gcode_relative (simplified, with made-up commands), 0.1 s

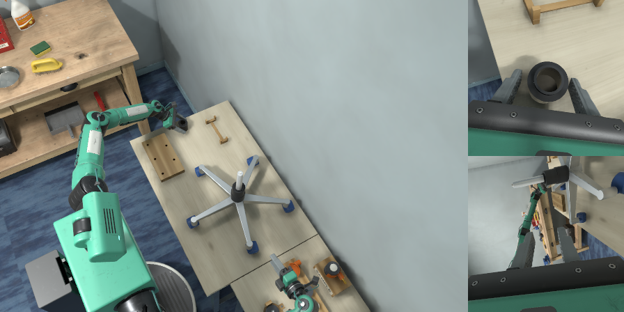R 569 -245 281, 1 97 -26, -1 -26 -97, 36. L 619 653 0, 60 -35 -71, -50 -86 0, 72. Base. Camera 182 -493 1781, 28 41 -87, 86 -51 4

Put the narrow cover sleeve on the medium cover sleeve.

T1 G91 G1 X-0.3 Y-0.1 Z0.2
T2 G91 G1 X-0.2 Y0.2 Z-0.7 A0.4 B-0.2 C0.0 S45.3
